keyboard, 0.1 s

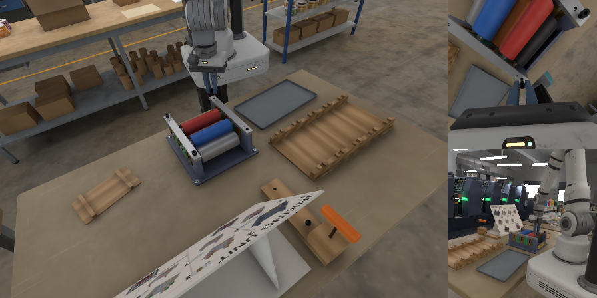R -81 414 664, 0 100 0, -97 0 24, 12. Base. Camera 552, -7 73 68, 100 9 0

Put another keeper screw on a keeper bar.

> d1 f2 s1 x11
